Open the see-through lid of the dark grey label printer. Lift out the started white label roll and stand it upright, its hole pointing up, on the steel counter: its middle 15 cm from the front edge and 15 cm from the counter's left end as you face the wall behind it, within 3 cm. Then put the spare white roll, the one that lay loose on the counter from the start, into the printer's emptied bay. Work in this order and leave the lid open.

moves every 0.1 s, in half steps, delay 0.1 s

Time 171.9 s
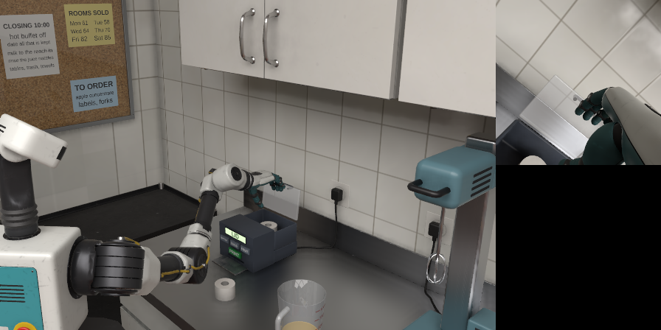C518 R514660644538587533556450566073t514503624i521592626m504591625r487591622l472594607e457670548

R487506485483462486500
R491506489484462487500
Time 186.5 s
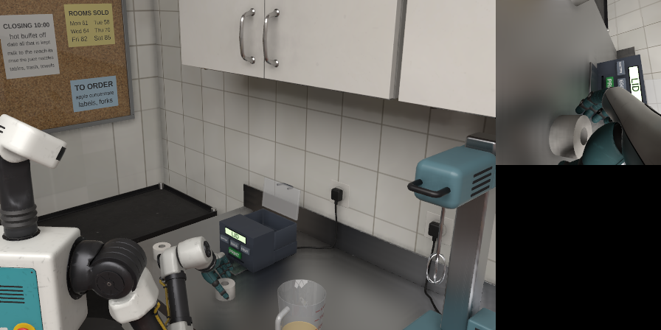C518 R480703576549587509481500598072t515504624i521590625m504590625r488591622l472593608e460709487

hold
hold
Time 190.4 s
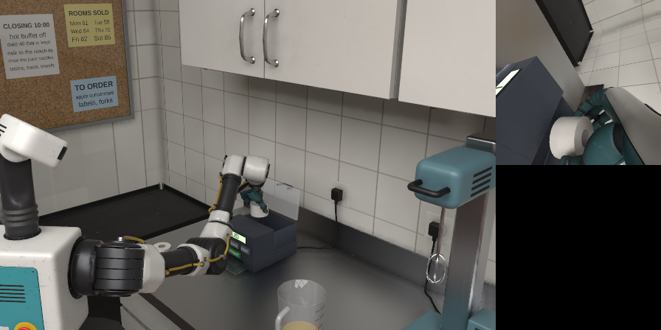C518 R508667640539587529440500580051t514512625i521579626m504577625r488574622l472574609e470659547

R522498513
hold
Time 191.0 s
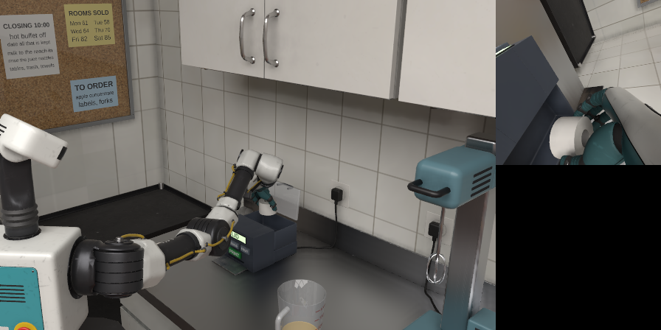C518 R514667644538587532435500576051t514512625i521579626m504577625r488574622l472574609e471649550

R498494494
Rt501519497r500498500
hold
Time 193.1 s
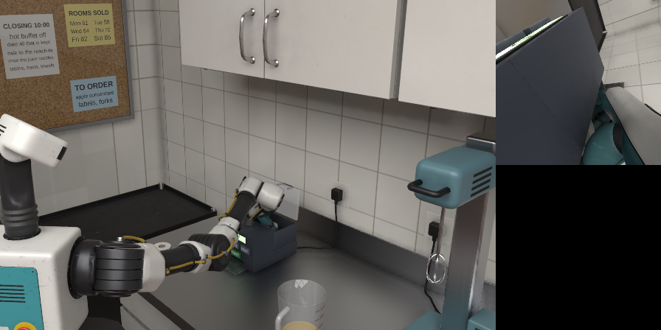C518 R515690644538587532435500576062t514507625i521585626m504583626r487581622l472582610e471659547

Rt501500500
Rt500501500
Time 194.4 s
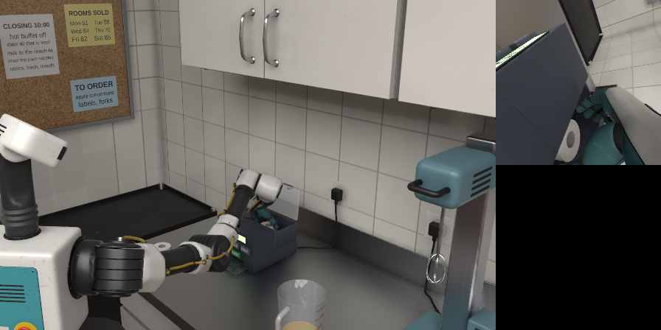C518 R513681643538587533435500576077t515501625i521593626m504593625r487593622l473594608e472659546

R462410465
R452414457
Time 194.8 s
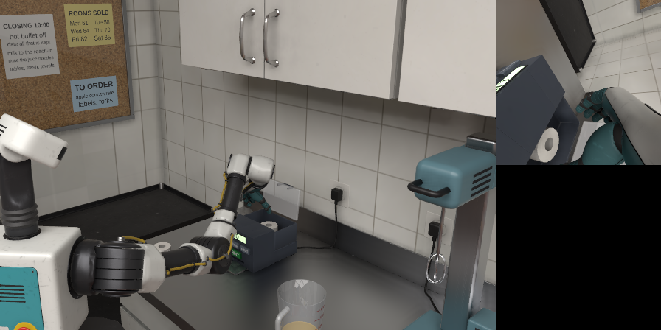C518 R508666638538586533435500576077t515501625i521593626m504593625r487593622l473594608e472661545

R428448438
R433462444
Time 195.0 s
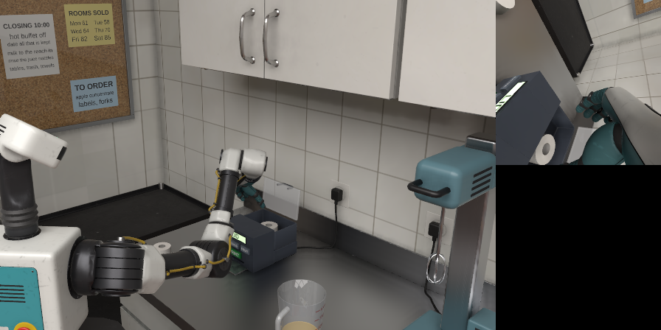C518 R501658632538586533435500576077t515501625i521593626m504593625r487593622l473594608e472663544

R449474456
R469484474
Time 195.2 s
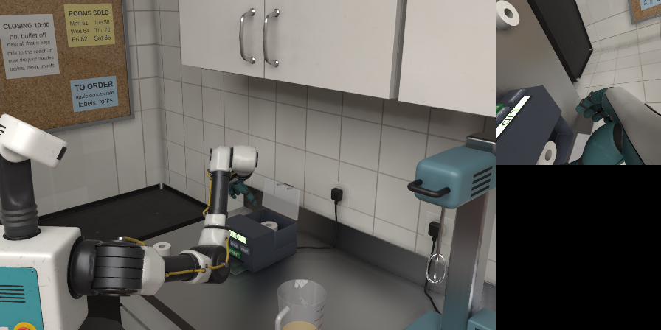C518 R494654626538586533435500576077t515501625i521593626m504593625r487593622l473594608e471666543

R485492489
hold
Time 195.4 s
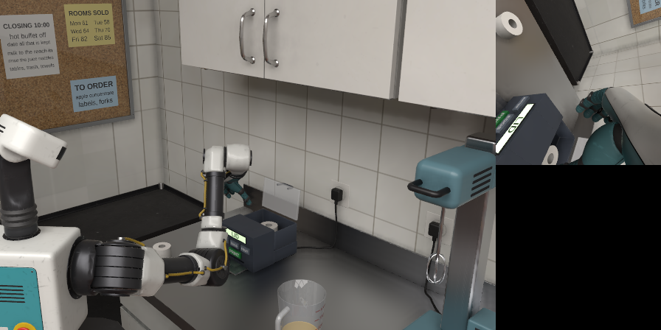C518 R491652623538586533435500576077t515501625i521593626m504593625r487593622l473594608e470668543

hold
hold
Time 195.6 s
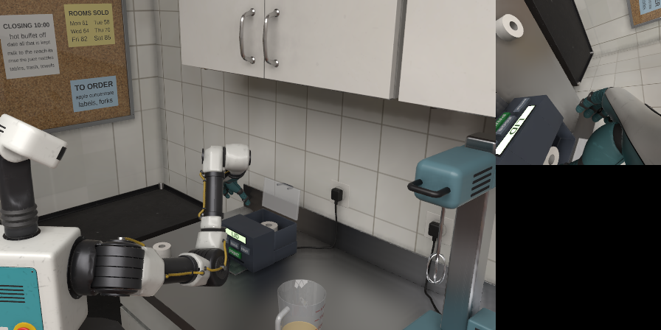C518 R490652623538587533435500576077t515501625i521593626m504593625r487593622l473594608e470668543

R497496497
hold
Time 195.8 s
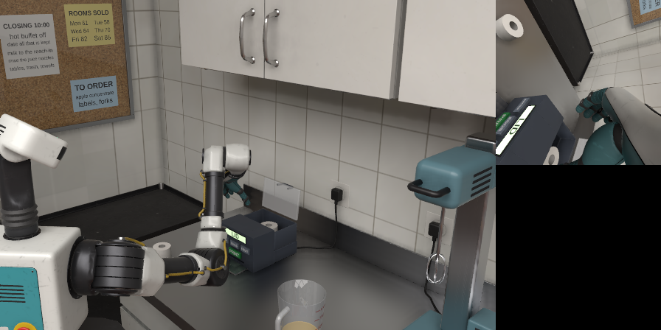C518 R490652623538587532435500576077t515501625i521593626m504593625r487593622l473594608e470668543

hold
hold
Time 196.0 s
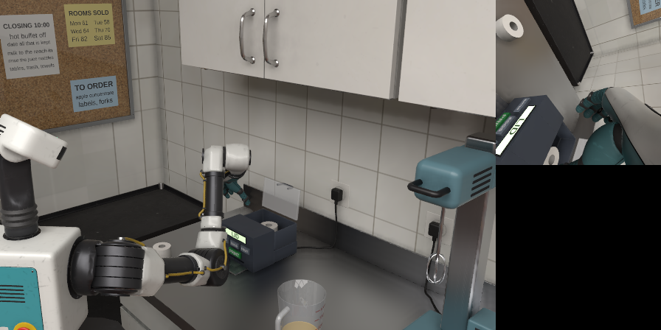C518 R490652623538587532435500576077t515501625i521593626m504593625r487593622l473594608e470668543

hold
hold
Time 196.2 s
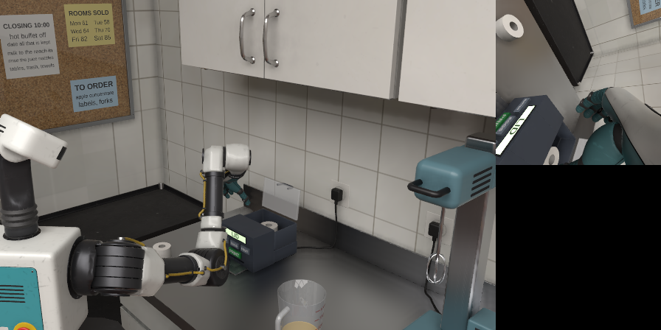C518 R490652623538587532435500576077t515501625i521593626m504593625r487593622l473594608e470668543

hold
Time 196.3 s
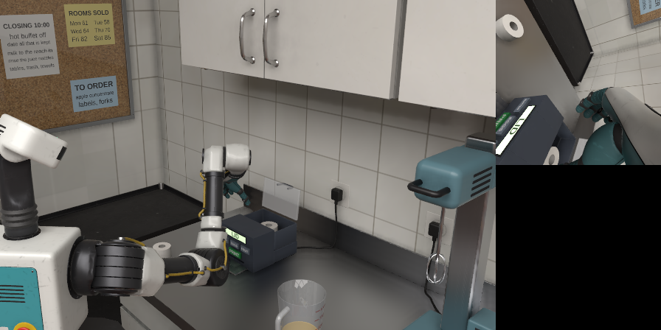C518 R490652623538587532435500576077t515501625i521593626m504593625r487593622l473594608e470668543

hold
hold
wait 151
done
